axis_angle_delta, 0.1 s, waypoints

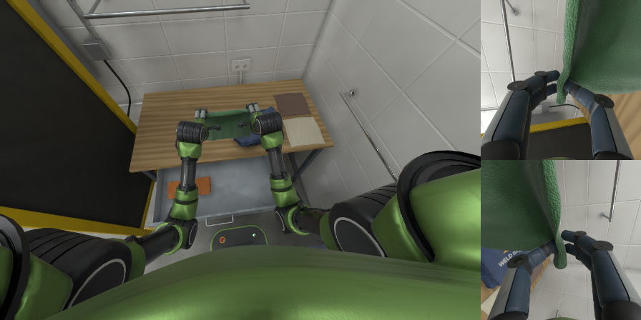R 643 -131 1201, 96 11 -25, 25 0 97, 2, tips 0 -9 143, 12 9 146, -12 11 146. L 641 83 1200, 96 -10 -25, -25 0 -97, 1, tips 0 8 143, 12 -10 146, -12 -10 145. Base. Head -8 62. Camera 98 -9 1749, 46 -6 -88, -14 -99 0

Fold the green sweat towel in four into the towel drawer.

right position: -4.6 -0.5 -4.4; rotation: -0.10 0.99 0.02 0.6; gripper: 0.0; thumb: 0.0 1.1 -0.5; index: 0.0 -1.1 -0.4; middle: 0.0 -1.0 -0.4
left position: -4.6 -0.5 -4.4; rotation: 0.25 0.97 -0.03 0.6; gripper: 0.0; thumb: 0.0 -0.9 -0.5; index: 0.0 1.0 -0.4; middle: 0.0 0.9 -0.3
base: 0.1 0.0 0.0
